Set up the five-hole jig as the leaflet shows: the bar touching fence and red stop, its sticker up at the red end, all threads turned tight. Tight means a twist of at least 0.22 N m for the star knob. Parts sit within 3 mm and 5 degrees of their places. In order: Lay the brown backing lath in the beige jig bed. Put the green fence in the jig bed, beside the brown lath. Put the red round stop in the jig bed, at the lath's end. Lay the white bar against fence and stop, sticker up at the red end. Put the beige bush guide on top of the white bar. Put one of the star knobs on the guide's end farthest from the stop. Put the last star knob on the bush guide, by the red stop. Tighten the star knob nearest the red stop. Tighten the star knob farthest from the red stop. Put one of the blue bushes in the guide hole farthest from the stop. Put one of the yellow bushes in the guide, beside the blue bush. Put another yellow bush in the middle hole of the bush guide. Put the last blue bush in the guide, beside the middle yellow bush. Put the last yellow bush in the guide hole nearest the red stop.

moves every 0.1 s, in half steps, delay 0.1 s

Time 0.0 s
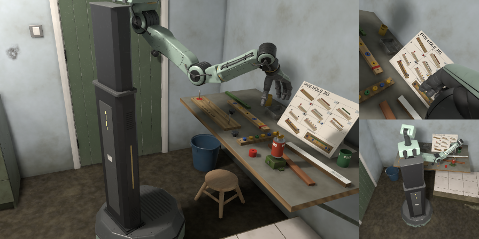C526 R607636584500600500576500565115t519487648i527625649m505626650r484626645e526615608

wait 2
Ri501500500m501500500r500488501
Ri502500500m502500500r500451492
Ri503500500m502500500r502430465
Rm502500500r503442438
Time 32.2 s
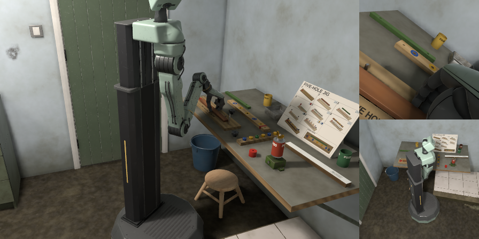C526 R559708719501600503593498536028t520532649i530579650m508579650r486552567e500703641

hold
Rt500500499i500501500m500501500
Rt500499500
Rt500495500i500505500m500504500r500500501
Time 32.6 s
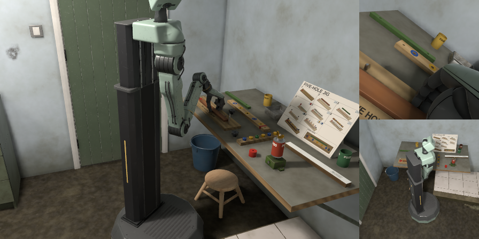C526 R559708719501600503593498536032t519530648i530581650m508581650r486552567e500703641

Rt500491500i500509499m500509499r500498505
Rt500491500i500508500m500508500r500496508
Rt500493500i500504500m500504500r500497508
Rt500496500r500499506
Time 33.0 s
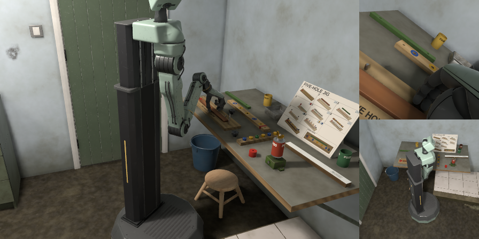C526 R559708719501600503593498536048t519522648i530589650m508589650r487549573e500703641

Rr500500505
hold
Rt500500501
Rt500501501
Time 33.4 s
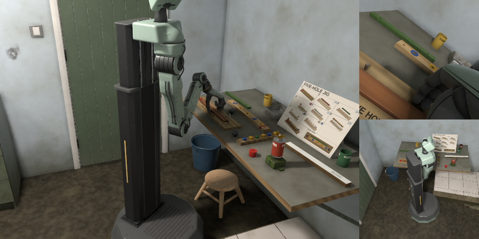C526 R559708719501600503593498536051t519520649i530590650m508589650r487549579e500703641

Rt500502500
R500502500t500502500
R500494500t500502500
R500476500t500503500
R501454502t500503500i500497500m500497500
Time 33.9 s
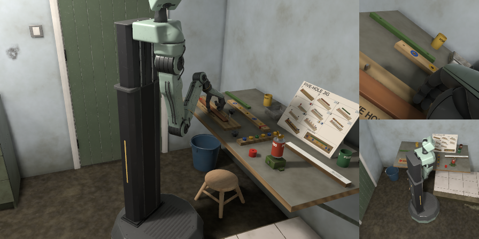C526 R559706719501600503593498536048t520522649i530590650m508589650r487549579e501702642

R505436506t500506500i500496500m500495500
R514430517i500496500
R528430534t500504499i500499500m500499500
R542436551t501512497i500494499m500494498r500500498
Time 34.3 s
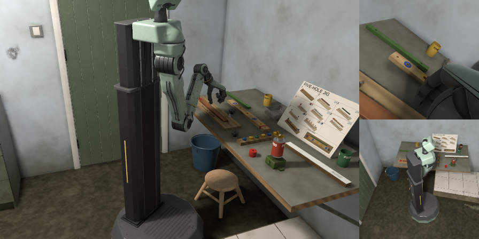C526 R562691723501600503593498536038t520528649i530585650m508585650r487549579e508697654

R552448564t499500500i500501500m500499500r500500501
R559460573499500498500t500505499i500498499m500497499r500500499
R563468578t499495501i500501500m500503501r500500501
R563478578i500500501
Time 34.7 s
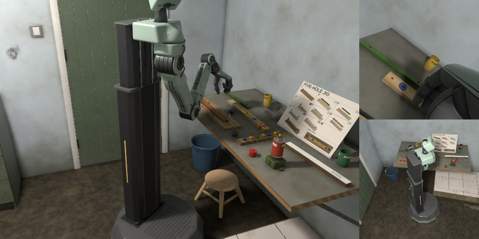C526 R575681738501600501593499536031t520533648i530583649m508582649r487549579e518686670

R564484579m500502501
R565490581
R567494582
R564502579
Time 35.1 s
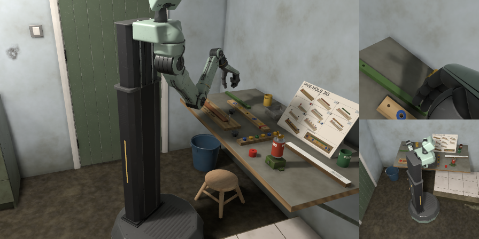C526 R589679756501600501593499536036t519529648i530584650m508584650r487549580e527674681

R562508576502500496500
R558518571
R550530565
R544542557
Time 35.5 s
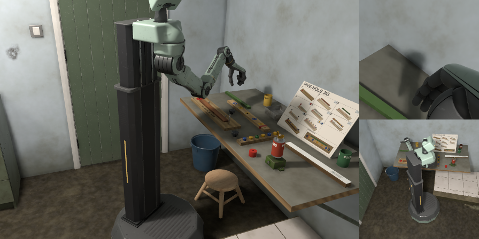C526 R601681770501600500593499536036t519529648i530584650m508584650r487549580e532664688

R533554540
R520562525
R509556511
R503542503
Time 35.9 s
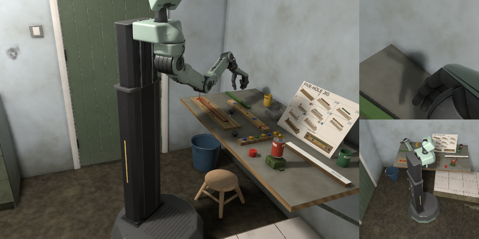C526 R607692778502600501593498536036t519529648i530584650m508584650r487549580e535656692

R500526500
hold
hold
hold
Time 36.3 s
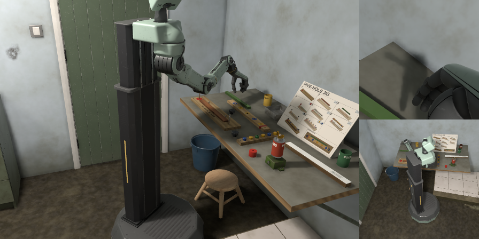C526 R607697778502600502593497536036t519529648i530584650m508584650r487549580e535658691

R497514500
R497528500
R498540501497500500500
R498544501
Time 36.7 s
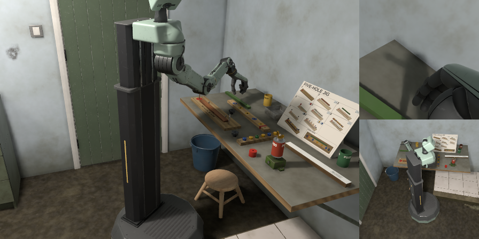C526 R607702778502600501593498536036t519529648i530584650m508584650r487549580e534659690

R498542501
R499536498
R499528498
R500522500
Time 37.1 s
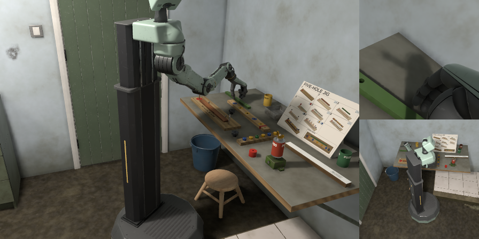C526 R607710778502600500593498536036t519529648i530584650m508584650r487549580e534660690

R500512500
hold
hold
R500500500t500501501i500497500m500498500
Rt500504501i500494500m500495500
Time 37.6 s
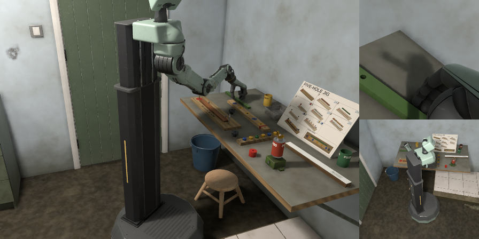C526 R607712778503600500593497536036t519529648i530584650m508584650r487549580e533660690

Rt500505500i500494500m500495500
Rt500506500i500494500m500495500
Rt500506500i500494500m500495500
Ri500494500m500495500
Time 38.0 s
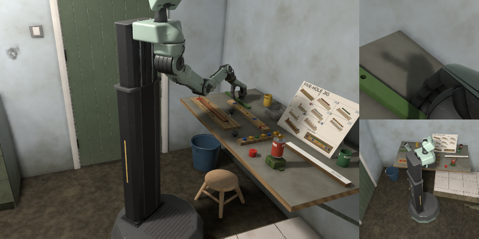C526 R607712778502600500593498536024t519534649i530577650m508578650r487549580e534660690

Rt500501500i500498500m500495500
Rt501507498i500495499m500497499
Rt502520494i499490497m499493497r500500497
Rt503532488i498485494m499488494r500500496
